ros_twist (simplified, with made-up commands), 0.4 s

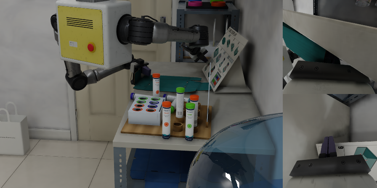R 774 -164 930, 73 -22 -64, 44 -57 70, 0. L 423 0 906, -20 -97 -17, 98 -21 1, 0. Base. Camera -1293 -1208 1528, 76 56 -34, 59 -81 0

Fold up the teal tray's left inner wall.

right_twist: {linear: {x: -0.023, y: -0.009, z: -0.009}, angular: {x: 0.00, y: 0.00, z: 0.00}}
right_gripper: {position: 0.005}
left_twist: {linear: {x: 0.000, y: 0.000, z: 0.000}, angular: {x: 0.00, y: 0.00, z: 0.00}}
left_gripper: {position: 0.000}
cmd_vel: {linear: {x: 0.000, y: 0.000}, angular: {z: 0.000}}
